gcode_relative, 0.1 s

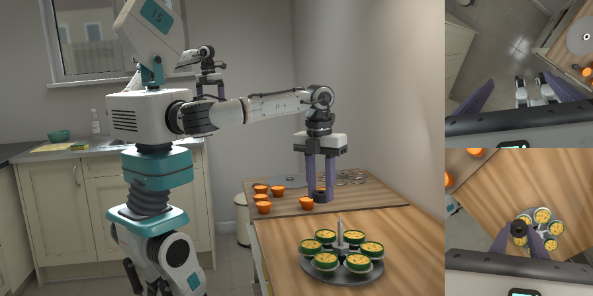R 123 -657 1011, 0 1 -100, 7 -100 -1, 39. L 428 104 1166, 0 0 -100, 0 -100 0, 128. Base. Camera -697 -1199 1373, 65 73 -22, 73 -68 -8

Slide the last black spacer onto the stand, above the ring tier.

T1 G91 G1 X-11.2 Y-19.3 Z2.4 A0.0 B0.0 C0.0 S34.3
